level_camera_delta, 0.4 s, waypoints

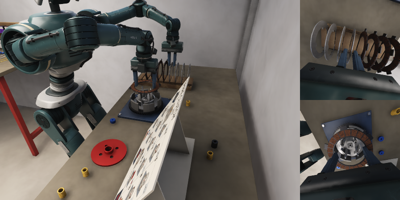R -34 400 794, -1 100 0, 96 1 -29, 74. L 113 400 1049, 0 100 0, -96 0 29, 17. Base. Camera 531, -2 52 85, 100 3 0

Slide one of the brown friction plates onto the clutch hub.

R499528499500500500504 L500500500 B500500500
